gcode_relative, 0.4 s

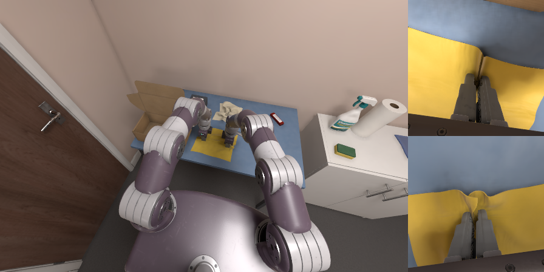R 533 -5 814, 0 0 -100, -100 1 0, 9. L 545 151 813, -1 1 -100, 100 -1 -1, 9. Base. Camera 13 18 1637, 55 14 -82, 24 -97 0

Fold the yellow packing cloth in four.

T1 G91 G1 X0.0 Y0.0 Z0.0 A0.0 B0.0 C0.0 S8.8
T2 G91 G1 X-2.7 Y0.1 Z1.0 A-0.1 B-0.6 C0.0 S3.7
